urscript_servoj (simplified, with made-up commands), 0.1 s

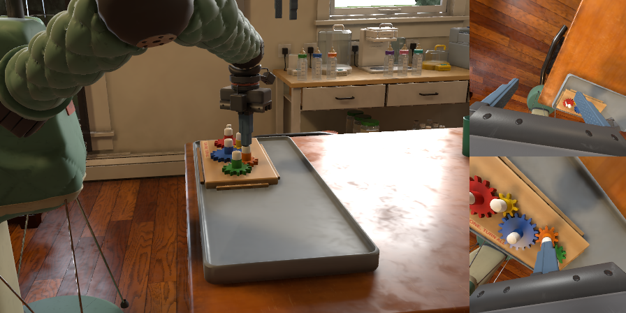R joints -45 121 50 133 105 -76 18, 554 -275 102, 0 -1 -100, 71 -70 0, 0. L joints 117 31 -92 87 -67 103 -121, 788 88 364, 0 0 -100, 0 -100 0, 110. Torso joints 442. Camera 253 -1308 420, 24 92 -32, 96 -26 -3
right: servoj([-0.7897, 2.1043, 0.8693, 2.3226, 1.8370, -1.3301, 0.3221])
right: rq_move(255)
left: servoj([2.0496, 0.5342, -1.6049, 1.5257, -1.1673, 1.7939, -2.1110])
left: rq_move(0)
set_torso([0.442])

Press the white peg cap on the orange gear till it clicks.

right: servoj([-0.7505, 2.0333, 0.8688, 2.3569, 1.8391, -1.3782, 0.3039])
right: rq_move(254)
left: servoj([2.0540, 0.5375, -1.6026, 1.5337, -1.1654, 1.7945, -2.1055])
